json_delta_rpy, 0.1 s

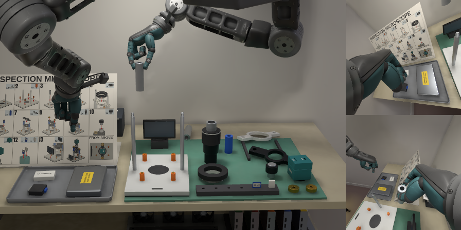R 393 -61 312, -27 42 -87, 84 54 1, 10, tips 15 29 124, 16 63 126, 6 45 63, -10 43 56. L 375 231 199, 0 0 -100, -90 43 0, 0, tips 21 -44 80, 17 -48 125, 6 -43 75, -10 -40 66. Base. Camera -635 1030 701, 59 -72 -35, -77 -63 -1

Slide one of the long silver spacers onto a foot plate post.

{"right": {"position": {"x": -12.9, "y": 19.5, "z": -0.3}, "rotation": {"roll": -0.1, "pitch": -0.2, "yaw": 1.1}, "grip": 0.00}}
